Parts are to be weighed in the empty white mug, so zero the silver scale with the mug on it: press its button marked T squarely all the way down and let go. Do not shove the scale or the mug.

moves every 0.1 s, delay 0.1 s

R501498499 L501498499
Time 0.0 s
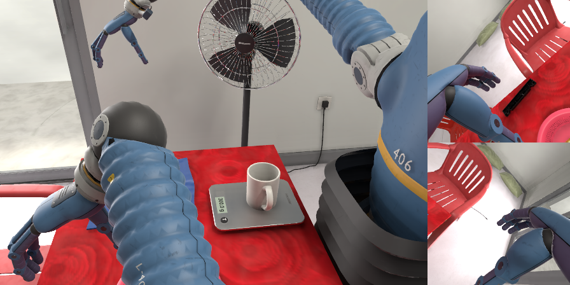C532 R428593515500600500401500489116t515473639i523611642m506611642r489611637e564529567 L448609340500600500599500511116t515527639i523389642m506389642r490388637e524597237

Rt508505502i500504499m500501500
Rt539529504i501518493m500510500r500505499
R502497499t567567490i502529487m499533495r498520496
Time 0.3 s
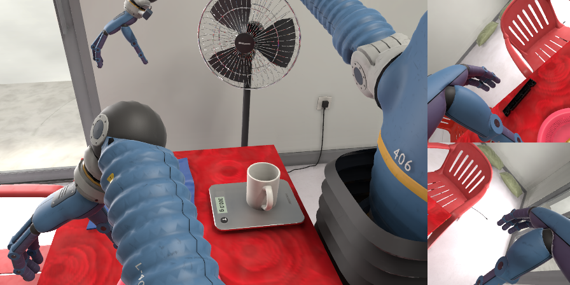C532 R428593515500600500401500489116t521476640i523613642m506612642r489612637e564529567 L448609340500600500599500511116t515527639i523389642m506389642r490388637e524597237

Rt562600465i503539475m499541490r495534488
Rt516609446i502525483m498541482r493539480
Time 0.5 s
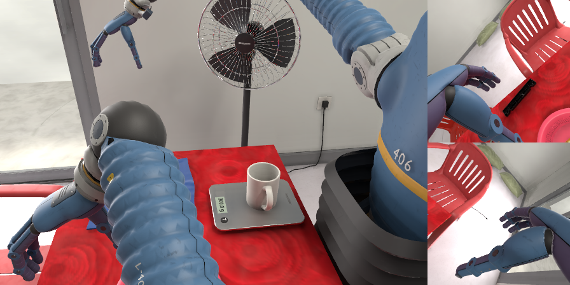C532 R428593515500600500401500489101t573519637i525635632m506635640r488626635e564529567 L448609340500600500599500511116t515527639i523389642m506389642r490388637e524597237

Rt481579456i501512490m499526483r495525484
Ri501508492m499512489r497512490
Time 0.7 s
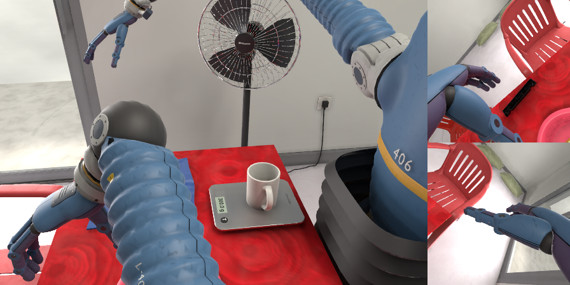C532 R428593515500600500401500489048t589594597i526654618m505662628r483653621e564529567 L448609340500600500599500511116t515527639i523389642m506389642r490388637e524597237

Rt485511496i501504496m500500499r499506494
Rt494498507i502493507m500461522r500488510
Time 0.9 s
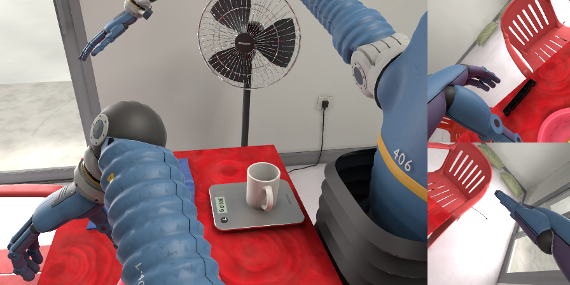C532 R428593515500600500401500489032t569616585i527658614m504668622r482659616e564529567 L448609340500600500599500511116t515527639i523389642m506389642r490388637e524597237

Rt490488515i503480517m500392514r504432527
Rt482481518i502467524m501371458r508377495
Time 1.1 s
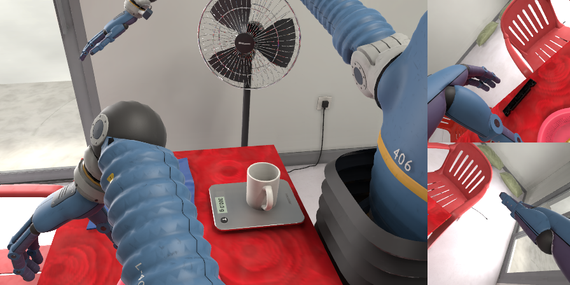C532 R428593515500600500401500489018t565614590i528653620m504642639r482651623e565529567 L448609340500600500599500511116t515527639i523389642m506389642r490388637e524597237

Rt474480514i502474516m502413423r508391438
Rt479487506r503445422
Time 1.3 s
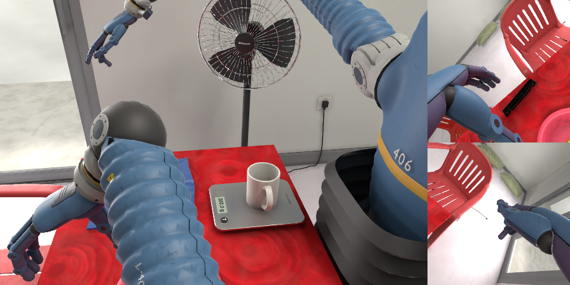C532 R428593515500600500401500489000t552602603i530631636m505537610r490555629e565529567 L448609340500600500599500511116t515527639i523389642m506389642r490388637e524597237

Rt490492502i500491504m500500477r501492453
Rt496495501m500501494r501501487
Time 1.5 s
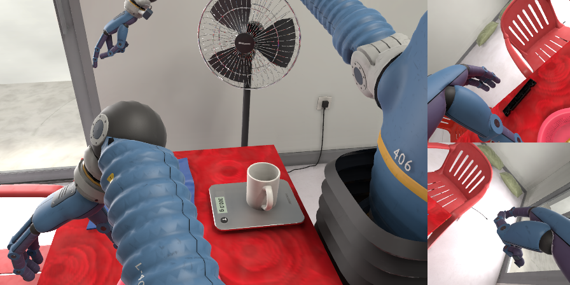C532 R428593515500600500401500489000t537594606i530623639m506530571r491528568e565529567 L448609340500600500599500511116t515527639i523389642m506389642r490388637e524597237

Rt498497501r500501497
R505498492500497500500t498499500
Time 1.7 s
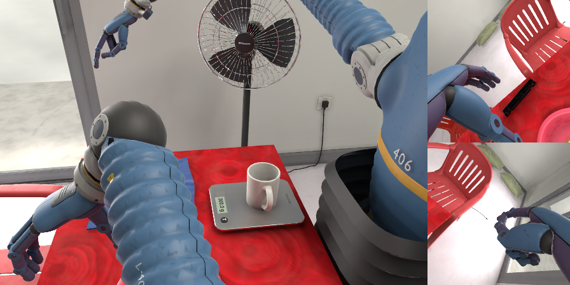C532 R428593515500600500401500489000t537591607i530619641m506530569r491528563e565529567 L448609340500600500599500511116t515527639i523389642m506389642r490388637e524597237

R512499479500492500500
R519500466500488500500
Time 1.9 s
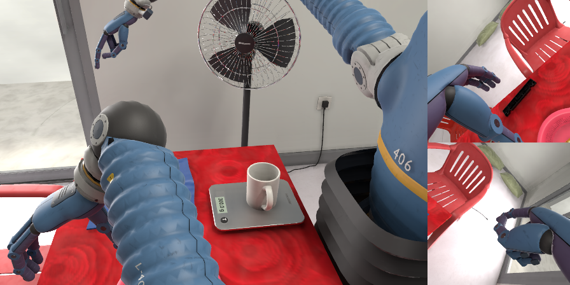C532 R429593513500600500401500486000t535590607i530618642m506531568r491529562e565530567 L448609340500600500599500511116t515527639i523389642m506389642r490388637e524597237

R525501457500484500500
R528502452500482500500
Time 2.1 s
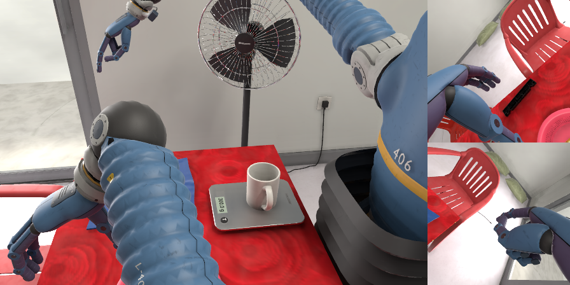C532 R432593507500600500402500479000t535590607i530618642m506531568r491529562e565530567 L448609340500600500599500511116t515527639i523389642m506389642r490388637e524597237

R528502451500481500500
R528503451499481500500
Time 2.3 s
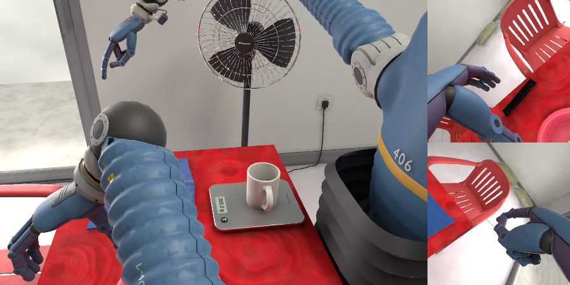C532 R438594497500600501406500466000t535590607i530618642m506531568r491529562e565531568 L448609340500600500599500511116t515527639i523389642m506389642r490388637e524597237

R529504452499481500500
R529506453499481500500
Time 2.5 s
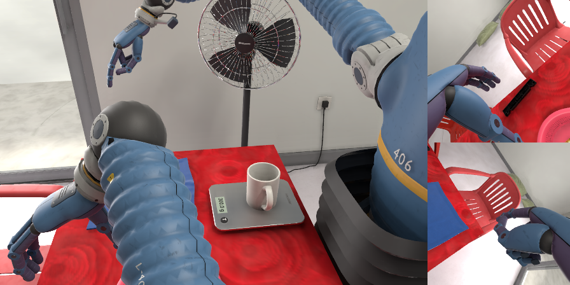C532 R445596484500600500413500450000t535590607i530618642m506531568r491529562e564531568 L448609340500600500599500511116t515527639i523389642m506389642r490388637e524597237

R529506452500481500500
R530508452500481499500
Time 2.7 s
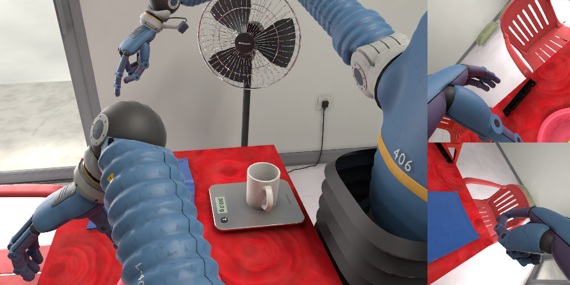C532 R451597474499600500421500438000t535590607i530618642m506531568r491529562e562530567 L448609340500600500599500511116t515527639i523389642m506389642r490388637e524597237

R530509453499481499500 L501499499
R531512454499482499500
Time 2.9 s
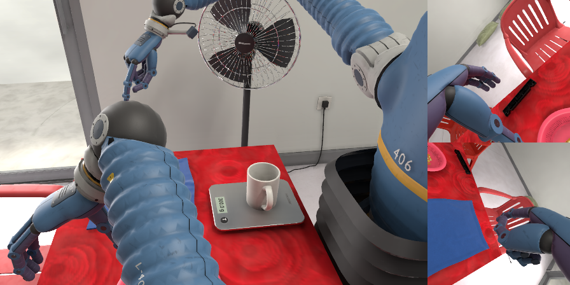C532 R456599466500600501428500430000t535590607i530618642m506531568r491529562e561529566 L448608340500600500599500511116t515527639i523389642m506389642r490388637e524597237

R531513455499482500500
R532515456499481500500
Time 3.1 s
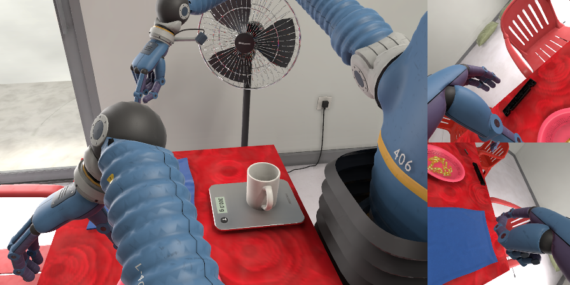C532 R464602454500600501441501419000t535590607i530618642m506530568r491529562e555527563 L448609340500600500599500511116t515527639i523389642m506389642r490388637e524597238

R532518457499481500500
R532521459499481499500
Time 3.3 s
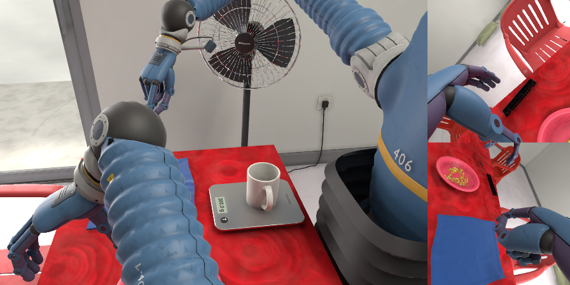C532 R468605447499600501450500413000t535590607i530618642m506531568r491529562e553526562 L448609340500600500599500511116t515527639i523389642m506389642r490388637e524597238

R533523461499481499500
R533528465499481500500
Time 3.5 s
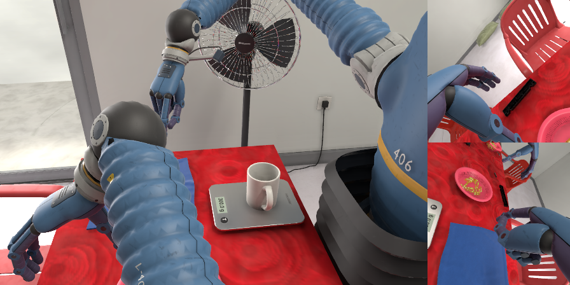C532 R477611437500600501466501406000t535590607i530618642m506531568r491529562e545525557 L448609340500600500599500511116t515527639i523389642m506389642r490388637e524597238

R533532469500481500500
R532537474500481499500
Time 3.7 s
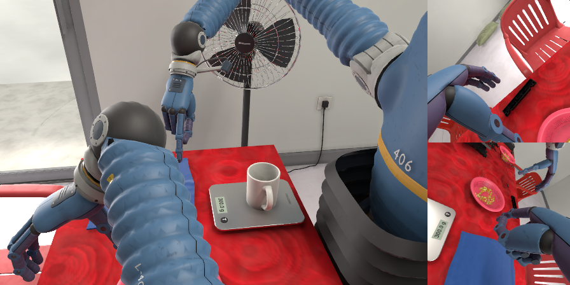C532 R483617429499600501479500402000t535590607i530618642m506531568r491529562e539525554 L448609340500600500599500511116t515527639i523389642m506389642r490388637e524597238

R532541480499481499500
R528541488499486500500
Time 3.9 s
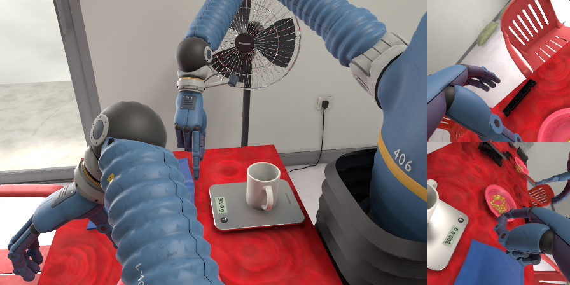C532 R490626424500600501494501400000t535590607i530618642m506531568r491529562e533528551 L448609340500600500599500511116t515527639i523389642m506389642r490388637e524597238

R524539495
R518532500
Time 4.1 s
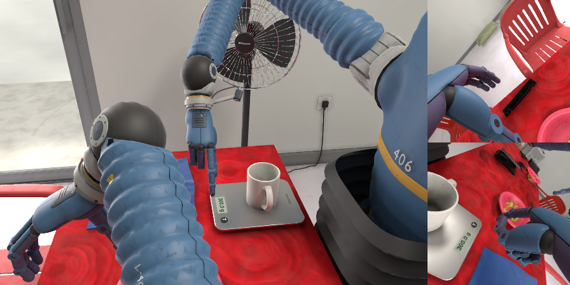C532 R496635422500600501502501400000t535590607i530618642m506531568r491529562e529530549 L448609340500600500599500511116t515527639i523389642m506389642r490388637e524597238

R513525502
R508515502
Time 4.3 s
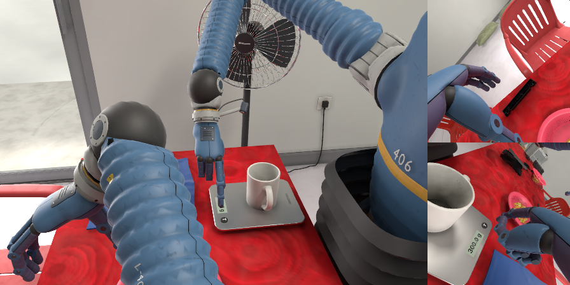C532 R499642423500600500502500400000t535590607i530618642m506531568r491529562e527531548 L448609340500600500599500511116t515527639i523389642m506389642r490388637e524597238

hold
hold
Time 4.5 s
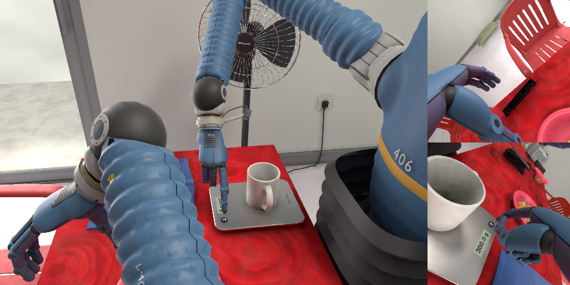C532 R500645423500600500502500400000t535590607i530618642m506531568r491529562e527532548 L448609340500600500599500511116t515527639i523389642m506389642r490388637e524597238

R501498499
hold
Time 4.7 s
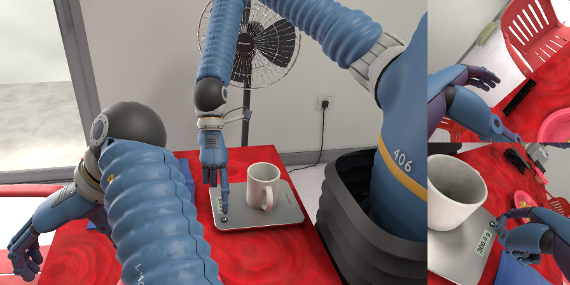C532 R500645423500600500502500400000t535590607i530618642m506531568r491529562e527532548 L448609340500600500599500511116t515527639i523389642m506389642r490388637e524597238

hold
R501497499
hold
R502498499
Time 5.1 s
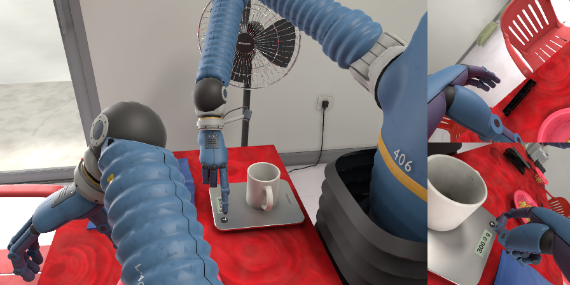C532 R500644423500600500502500400000t535590607i530618642m506531568r491529562e527531548 L448609340500600500599500511116t515527639i523389642m506389642r490388637e524597238

hold
hold
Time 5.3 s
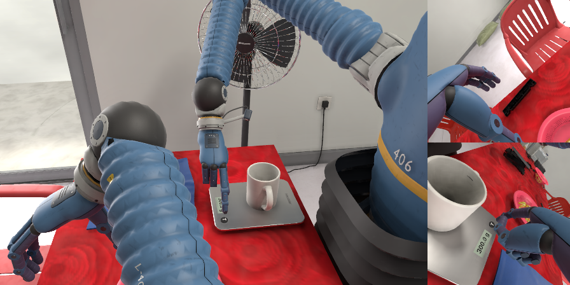C532 R500644423500600500502500400000t535590607i530618642m506531568r491529562e527531548 L448609340500600500599500511116t515527639i523389642m506389642r490388637e524597238

R501499499
R500501499
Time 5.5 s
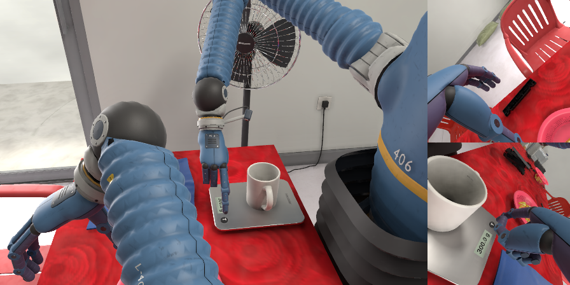C532 R500644423500600500502500400000t535590607i530618642m506531568r491529562e527531548 L448609340500600500599500511116t515527639i523389642m506389642r490388637e524597238

R500503499
R500504500
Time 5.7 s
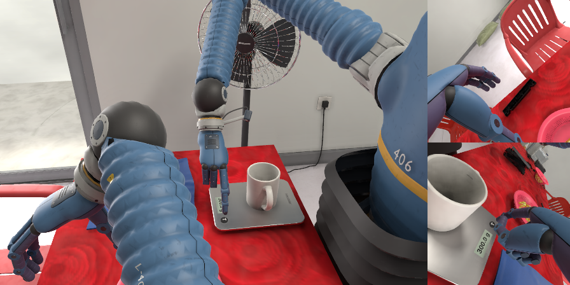C532 R500645423500600500502500400000t535590607i530618642m506531568r491529562e526532548 L448609340500600500599500511116t515527639i523389642m506389642r490388637e524597238

R500503500
R501503500
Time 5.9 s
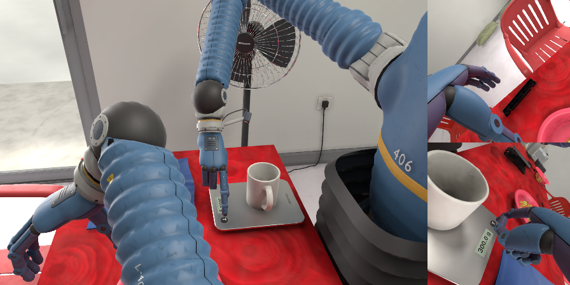C532 R500646423500600500502500400000t535590607i530618642m506531568r491529562e526532547 L448609340500600500599500511116t515527639i523389642m506389642r490388637e524597238

R501504499
R501504499
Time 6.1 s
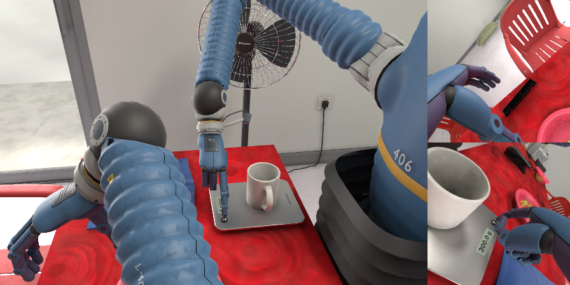C532 R500647423500600500502500400000t535590607i530618642m506531568r491529562e525532547 L448609340500600500599500511116t515527639i523389642m506389642r490388637e524597238

R501504499
R501504499
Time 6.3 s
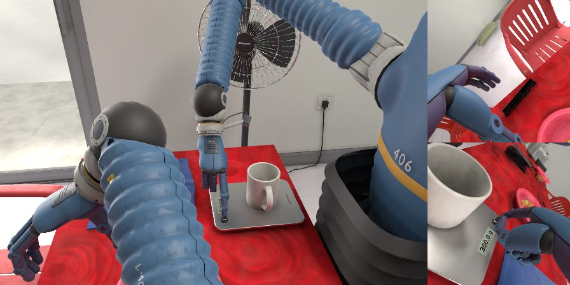C532 R500648423500600500502500400000t535590607i530618642m506531568r491529562e525532547 L448609340500600500599500511116t515527639i523389642m506389642r490388637e524597238

R501504500
R501503500
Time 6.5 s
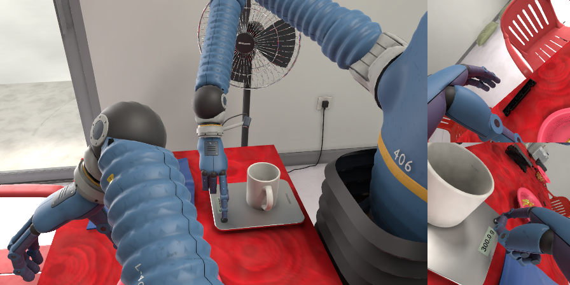C532 R500650423500600500502500400000t535590607i530618642m506531568r491529562e524533546 L448609340500600500599500511116t515527639i523389642m506389642r490388637e524597238

R501503499
R501504499
